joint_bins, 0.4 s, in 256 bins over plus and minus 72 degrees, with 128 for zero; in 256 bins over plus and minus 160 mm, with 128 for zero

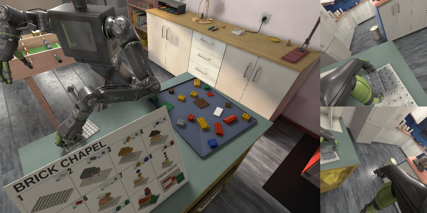R joints 109 47 -86 137 -105 92 -91, 379 -131 226, 0 0 -100, 100 0 0, 96, tips 15 -12 123, 21 106 124, 4 106 125, -13 107 122, -28 104 102. L joints 39 36 -36 101 54 -72 16, 515 134 33, -9 -19 -98, -89 46 -1, 59, tips 15 -9 124, 23 -83 125, 6 -83 125, -10 -43 56, -22 -42 51. Torso joints 416. Base. Camera 859 588 626, -71 -16 -69, -22 98 1

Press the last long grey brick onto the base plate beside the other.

128 128 128 128 128 128 128 255 128 128 128 128 128 128 128 128 128 128 128 128 128 128 128 127 128 128 127 128 129 127 118 128 128 128 128 128 128 128 128 128 128 128 128 128 128 128 128 128 128 128
